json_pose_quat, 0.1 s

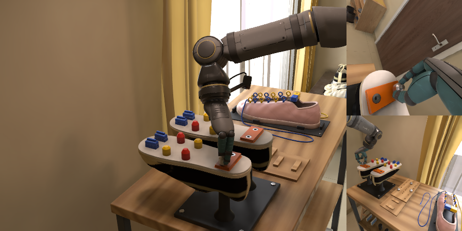R 480 227 182, 1 0 -100, -56 83 0, 8, tips 13 24 104, 13 52 105, 5 36 56. Base. Camera 168 876 612, 50 -76 -42, -85 -53 -6
{"arm": {"position": [0.480, 0.227, 0.182], "rotation": [0.002, -0.293, 0.956, -0.002], "gripper": 0.008, "thumb": [0.013, 0.024, 0.104], "index": [0.013, 0.052, 0.105], "middle": [0.005, 0.036, 0.056]}, "base": [0.000, 0.000, 0.000]}

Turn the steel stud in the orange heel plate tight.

{"arm": {"position": [0.480, 0.227, 0.183], "rotation": [0.001, 0.018, 1.000, -0.003], "gripper": 0.000, "thumb": [0.015, 0.038, 0.099], "index": [0.015, 0.039, 0.100], "middle": [0.005, 0.036, 0.055]}}
